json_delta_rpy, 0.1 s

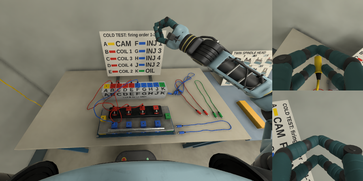R 584 -117 1271, 79 60 10, 14 -35 93, 0, tips 19 -4 129, 19 6 130, -19 5 130, -19 -5 130. L 448 526 1260, 84 -4 -54, 25 -86 44, 0, tips 19 5 130, 19 -6 130, -19 -11 131, -19 14 131. Base. Head -2 52. Camera 127 -1 1416, 61 -2 -79, -4 -100 0

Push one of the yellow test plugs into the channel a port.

{"left": {"position": {"x": -1.8, "y": 0.3, "z": -9.0}, "rotation": {"roll": 0.6, "pitch": 3.9, "yaw": -0.5}}}
